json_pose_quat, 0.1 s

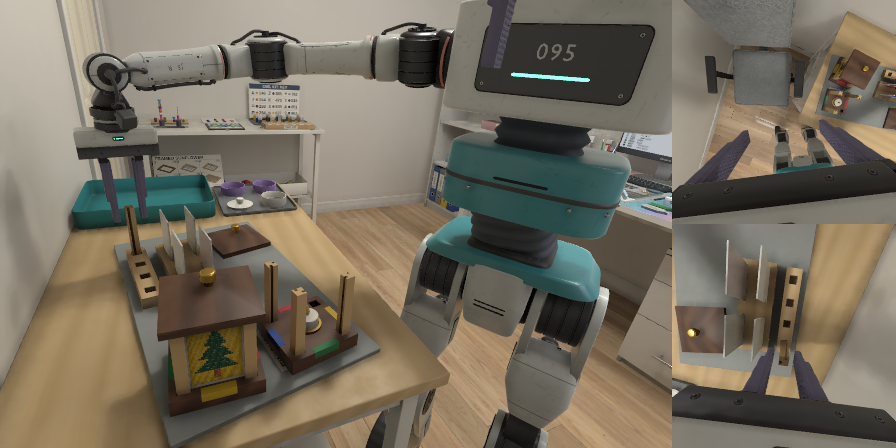R 451 -632 122, 0 0 -100, 93 -36 0, 36. L 437 60 442, 0 0 -100, 0 -100 0, 128. Base. Camera 785 76 428, -76 -50 -40, -57 82 7
{"right": {"position": [0.451, -0.632, 0.122], "rotation": [0.001, -0.825, -0.565, 0.000], "gripper": 0.036}, "left": {"position": [0.437, 0.060, 0.442], "rotation": [0.000, 1.000, 0.001, 0.000], "gripper": 0.128}, "base": [0.000, 0.000, 0.000]}

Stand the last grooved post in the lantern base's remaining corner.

{"right": {"position": [0.451, -0.632, 0.110], "rotation": [0.000, -0.825, -0.566, -0.001]}, "left": {"position": [0.436, 0.060, 0.442]}}
